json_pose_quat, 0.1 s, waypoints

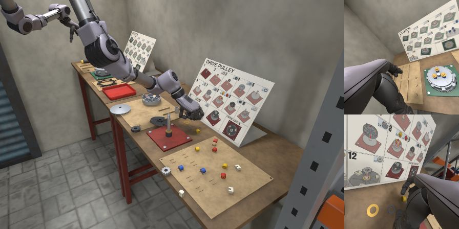R 286 -597 42, 1 1 -100, 15 -99 -1, 22, tips 15 20 109, 23 72 109, 5 43 74, -11 40 66, -27 38 59. L 593 424 260, 0 0 -100, -100 0 0, 96, tips 15 12 123, 26 -105 124, 5 -106 125, -16 -106 122, -40 -102 103. Base. Camera -552 -935 594, 77 40 -50, 46 -89 0
{"right": {"position": [0.286, -0.597, 0.042], "rotation": [0.004, -0.997, -0.076, -0.004], "gripper": 0.022, "thumb": [0.015, 0.020, 0.109], "index": [0.023, 0.072, 0.109], "middle": [0.005, 0.043, 0.074], "ring": [-0.011, 0.040, 0.066], "little": [-0.027, 0.038, 0.059]}, "left": {"position": [0.593, 0.424, 0.260], "rotation": [0.000, 0.707, -0.707, 0.000], "gripper": 0.096, "thumb": [0.015, 0.012, 0.123], "index": [0.026, -0.105, 0.124], "middle": [0.005, -0.106, 0.125], "ring": [-0.016, -0.106, 0.122], "little": [-0.040, -0.102, 0.103]}, "base": [0.000, 0.000, 0.000]}

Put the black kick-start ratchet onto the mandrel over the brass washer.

{"right": {"position": [0.276, -0.579, 0.092], "rotation": [0.001, -0.997, -0.076, -0.002], "gripper": 0.028, "thumb": [0.015, 0.017, 0.109], "index": [0.024, 0.076, 0.109], "middle": [0.005, 0.044, 0.073], "little": [-0.027, 0.037, 0.059]}, "left": {"position": [0.592, 0.425, 0.260]}}
